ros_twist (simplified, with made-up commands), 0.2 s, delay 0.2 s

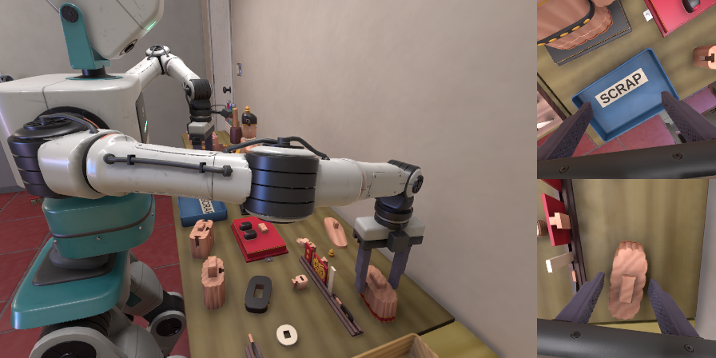R 595 -315 49, 0 0 -100, 98 -19 0, 70. L 297 218 157, 0 0 -100, -39 -92 0, 110. Base. Camera 199 -684 518, 31 86 -41, 94 -33 1

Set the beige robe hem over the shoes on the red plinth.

right_twist: {linear: {x: -0.003, y: 0.000, z: -0.004}, angular: {x: 0.00, y: 0.00, z: 0.00}}
right_gripper: {position: 0.070}
left_twist: {linear: {x: 0.000, y: 0.000, z: 0.000}, angular: {x: 0.00, y: 0.00, z: 0.00}}
left_gripper: {position: 0.110}
cmd_vel: {linear: {x: 0.000, y: 0.000}, angular: {z: 0.00}}
